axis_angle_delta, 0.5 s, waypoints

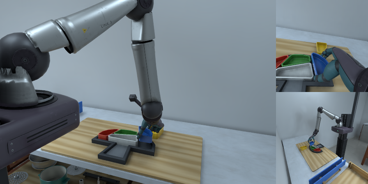R 524 -134 90, 13 42 -90, 98 -19 5, 70, tips 16 2 125, 24 90 125, 7 85 125, -10 43 56, -22 42 51. Base. Camera -260 -448 501, 88 40 -25, 42 -91 3

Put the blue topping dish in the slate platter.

position: -0.2 0.4 -2.0; rotation: -0.11 -0.03 -0.99 0.7; gripper: 5.6; thumb: 0.0 1.0 0.0; index: 0.0 -0.3 0.0; middle: 0.0 -0.6 -0.1; ring: 0.0 -0.1 0.0; little: 0.0 0.0 0.0
base: 0.0 0.0 0.0
